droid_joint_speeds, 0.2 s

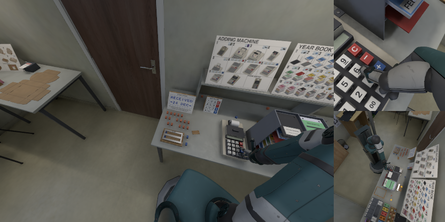R joints 11 40 129 -4 59, 466 -44 58, 1 52 -85, 41 -78 -47, 0, tips 64 44 113, 20 40 117, 5 37 105. Torso joints 707. Base. Camera -3 218 850, 46 37 -81, 62 -79 0

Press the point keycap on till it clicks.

[0.01, -0.36, 0.11, 0.24, -0.01, 1.00, 0.000, 0.000, 0.000, 0.000, 0.000, 0.000, 0.000, 0.000, 0.000, 0.001, 0.000, 0.000, 0.00]
